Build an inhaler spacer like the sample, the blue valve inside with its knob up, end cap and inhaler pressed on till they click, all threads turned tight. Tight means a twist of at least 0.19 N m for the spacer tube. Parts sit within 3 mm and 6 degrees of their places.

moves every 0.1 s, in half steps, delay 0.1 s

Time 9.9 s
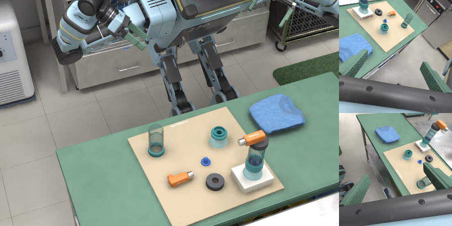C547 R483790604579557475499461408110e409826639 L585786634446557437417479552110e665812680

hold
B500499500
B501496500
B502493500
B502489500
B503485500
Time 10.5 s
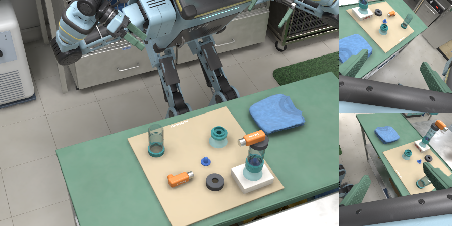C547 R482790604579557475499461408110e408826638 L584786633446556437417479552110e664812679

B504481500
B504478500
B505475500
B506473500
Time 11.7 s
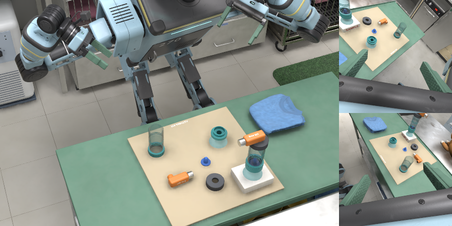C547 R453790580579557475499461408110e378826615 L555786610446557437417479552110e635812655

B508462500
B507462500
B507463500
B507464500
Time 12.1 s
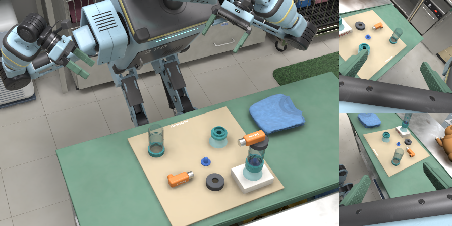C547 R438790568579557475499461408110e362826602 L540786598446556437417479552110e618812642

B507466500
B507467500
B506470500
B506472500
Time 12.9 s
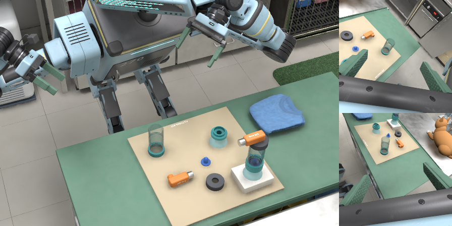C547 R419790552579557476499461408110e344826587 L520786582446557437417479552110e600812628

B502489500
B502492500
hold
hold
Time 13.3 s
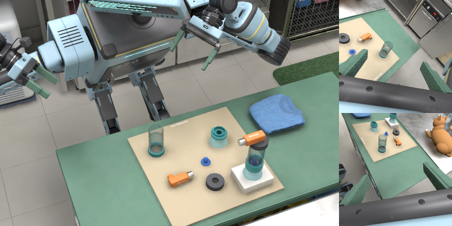C547 R414790549579557476499461408110e340826584 L516786579446557437417479552110e596812624

hold
hold
hold
hold
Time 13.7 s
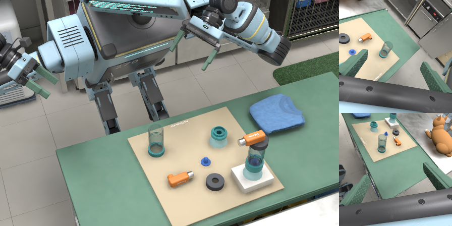C547 R415790549579557475499461408110e340826584 L516786579446556437417479552110e596812624

hold
L506518487503500496460
L512540472503498490460
L521566453506498487460
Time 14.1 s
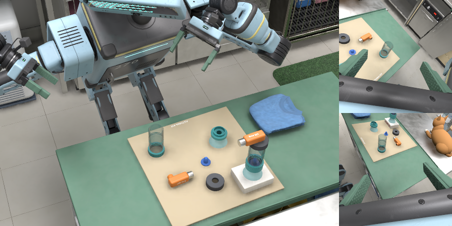C547 R415790549579557475499461408110e340826584 L517787578447557438417479552106e596813624

L527584439509498483460
L531594432511498479465
L531596430511498479500
L531598430511498479500
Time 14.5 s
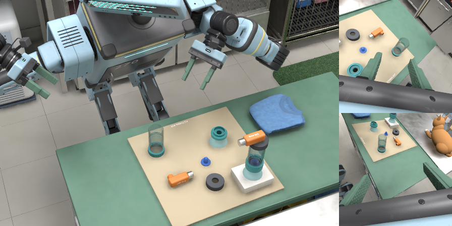C547 R415790549579557475499461408110e340826584 L522804565455567441414486549048e595820625

L531598432511500481500
L531596432513500482500
L531594432513498482500
L528586437511498483500
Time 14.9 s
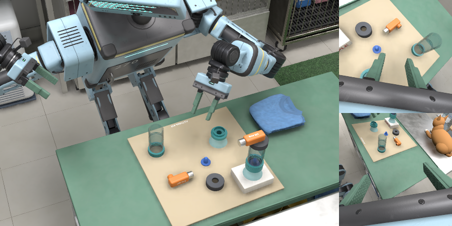C547 R415790549579557475499461408110e340826584 L530828548467579449412495548042e591828622

L524574447510500487500
L518554460507500491500
L510534473505500493500
L504516486
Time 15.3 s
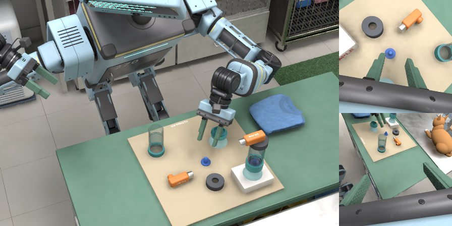C547 R415790549579557475499461408110e340826584 L534842538474585454412499548042e589830620

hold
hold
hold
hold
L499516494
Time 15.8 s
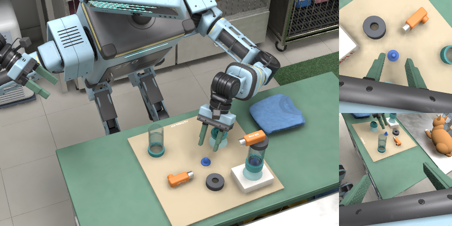C547 R415790549579557475499461408110e340826584 L534844537476586455412500548042e588830619

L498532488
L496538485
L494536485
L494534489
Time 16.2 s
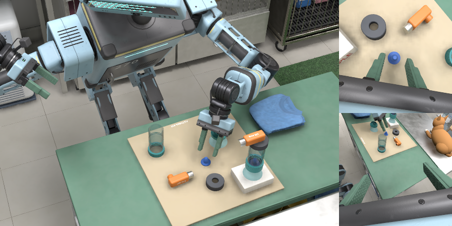C547 R415790549579557475499461408110e340826584 L534849534476586455412500548042e587832618

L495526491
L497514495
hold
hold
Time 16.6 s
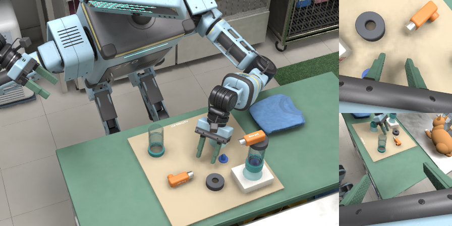C547 R415790549579557475499461408110e340826584 L533855532475586455412500548042e585835618

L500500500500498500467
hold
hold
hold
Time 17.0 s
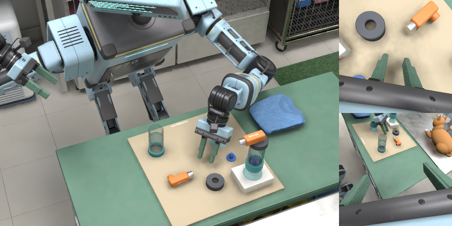C547 R415790549579557475499461408110e340826584 L533855532476586454412500547024e585835618

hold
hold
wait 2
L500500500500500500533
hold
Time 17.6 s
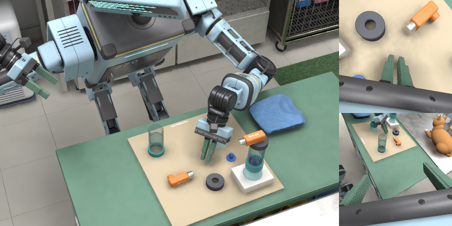C547 R415790549579557475499461408110e340826584 L533855532476586455412500547010e585835618

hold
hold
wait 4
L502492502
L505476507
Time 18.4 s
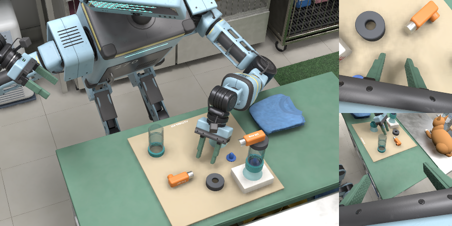C547 R415790549579557475499461408110e340826584 L533855532476586455412500547041e585835618

L506462511
L508454513
L508456513
L504468511
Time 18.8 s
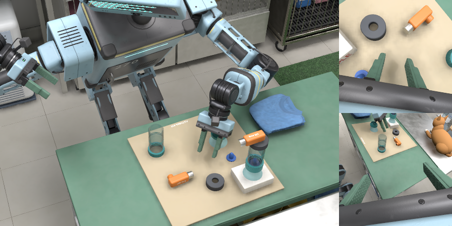C547 R415790549579557475499461408110e340826584 L535846535476586454412500547041e587831618

L503482507
L502492502
hold
hold
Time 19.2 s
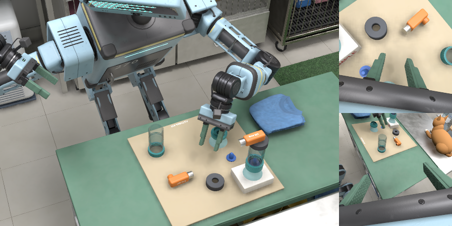C547 R415790549579557475499461408110e340826584 L535843536476586454412500547041e588829618

hold
L519492507487494504500
L540484514472488508500
L559476523460482508500
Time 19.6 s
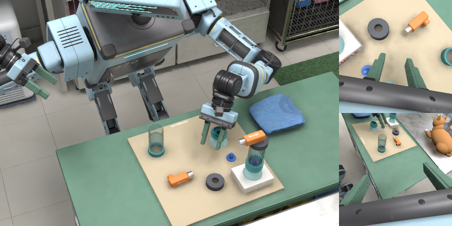C547 R414790549579557476499461408110e340826584 L538841537476582448410501544041e589830620

L567472526452478507500
L570468529451476505500
L570468529451476501500
L572468531452476495500
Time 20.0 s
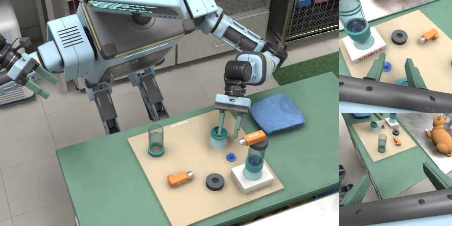C547 R415790549579557476499461408110e340826584 L554834544486555417404511524041e600839647

L570470531455478493500
L561482523464490497500
L547498511480508499500
L519514497502524502500
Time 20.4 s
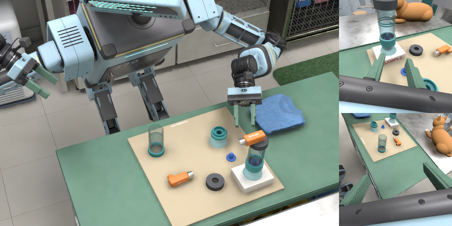C547 R415790549579557475499461408110e340826584 L566830549495533406403519512041e602842662

L492528487521536507500
L477532480531540507500
L473534480536542503500
L470536481537542497500
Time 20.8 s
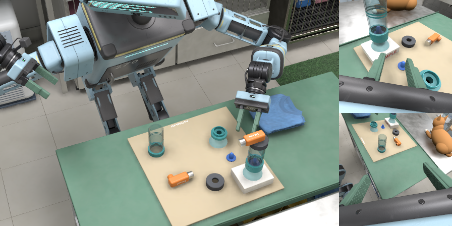C547 R415790549579557475499461408110e340826584 L565836546470546416408511539041e605834663

L470534481537542496500
L472528484531538493500
L479522489526530492500
L488514496515516494500
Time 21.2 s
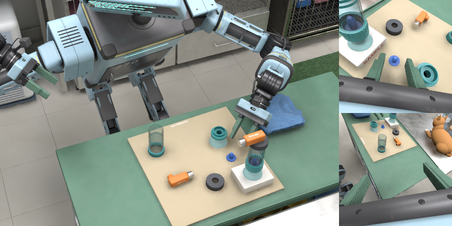C547 R415790549579557475499461408110e340826584 L559842542451565442424501565041e603831647

hold
L500500500500500500500
hold
L500502498
L495514493
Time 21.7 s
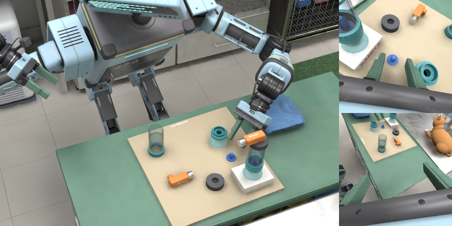C547 R415790549579557475499461408110e340826584 L558844541450568447427500569041e602830642

L488528486
L486534484
L486534486
L488532488
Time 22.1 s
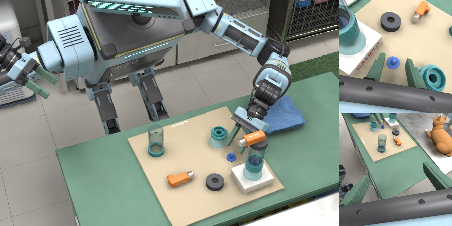C547 R415790549579557475499461408110e340826584 L555850538450568447427500568041e600833640

L489526490
L495514493
hold
hold
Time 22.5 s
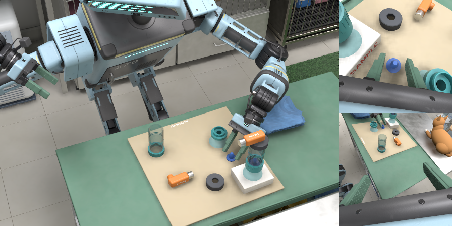C547 R415790549579557475499461408110e340826584 L554854537450568447427500568041e599835639

L500500500500502500467
hold
L500500500
hold
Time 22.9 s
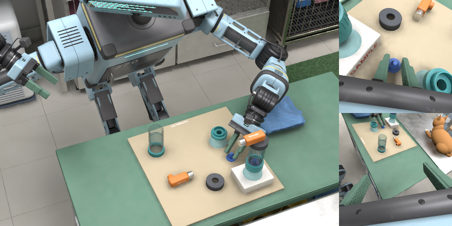C547 R415790549579557475499461408110e340826584 L554854537449568447428500569017e599835639

hold
hold
hold
L500500500500500500504
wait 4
L500478502500498500500
L499452506500496500500e512472502
L498422524498490500500
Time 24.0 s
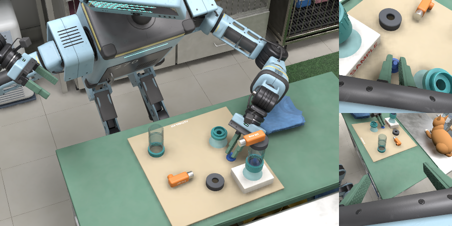C547 R415790549579557475499461408110e340826584 L554852537450568447427500569014e599834639

L497410548500484500500
L493418572500480500500
L491442588500478500500
L490480592500480500500
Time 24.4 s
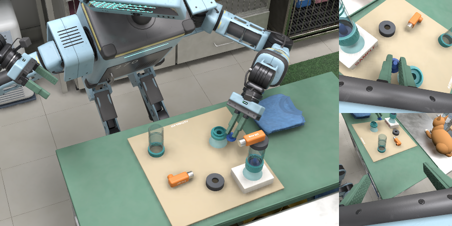C547 R415790549579557476499461408110e340826584 L553834549457568440419500558014e606825649

L489512583500482500500
L490524563502488502500
L494518542502492502500
L497510520
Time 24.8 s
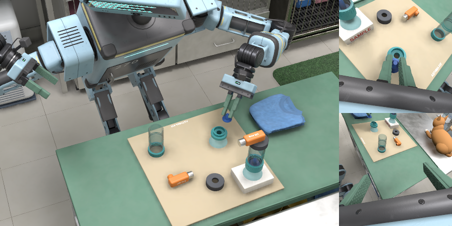C547 R415790549579557476499461408110e340826584 L551835564464568436413500549014e608824661

hold
hold
hold
L494502485
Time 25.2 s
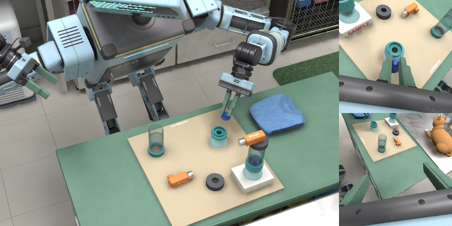C547 R415790549579557475499461408110e340826584 L551836567465568436412499548014e609824664

L484506469500500498500
L478508458
L476508456
L481510463
